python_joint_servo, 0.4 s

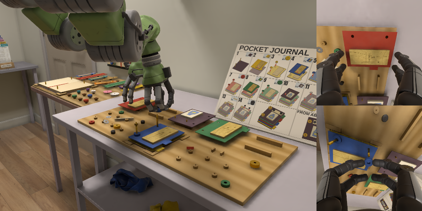R joints -38 4 41 50 126 121 153, 469 36 888, 9 -21 -97, 93 38 0, 15, tips 18 -16 130, 18 14 131, -18 12 129, -18 -11 129. L joints 9 27 6 61 38 -115 -150, 579 274 862, 0 0 -100, 100 1 0, 120, tips 18 68 147, 18 -68 147, -18 -68 147, -18 68 147. Torso joints 818. Base. Camera -100 -529 1183, 66 68 -33, 71 -70 -2
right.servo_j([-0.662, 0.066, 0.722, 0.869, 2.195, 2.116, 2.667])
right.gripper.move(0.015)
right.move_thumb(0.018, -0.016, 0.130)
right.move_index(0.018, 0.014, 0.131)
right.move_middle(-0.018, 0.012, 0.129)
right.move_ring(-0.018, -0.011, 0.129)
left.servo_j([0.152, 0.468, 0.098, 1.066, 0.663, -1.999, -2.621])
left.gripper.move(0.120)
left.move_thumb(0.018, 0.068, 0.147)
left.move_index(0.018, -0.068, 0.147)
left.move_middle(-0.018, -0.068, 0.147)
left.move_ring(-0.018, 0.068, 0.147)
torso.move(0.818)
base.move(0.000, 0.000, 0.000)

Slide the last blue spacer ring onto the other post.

right.servo_j([-0.674, 0.095, 0.677, 0.853, 2.217, 2.078, 2.706])
right.gripper.move(0.000)
right.move_thumb(0.018, -0.014, 0.129)
right.move_index(0.018, 0.011, 0.129)
left.servo_j([0.150, 0.492, 0.057, 1.015, 0.611, -1.897, -2.671])
left.move_index(0.018, -0.069, 0.147)
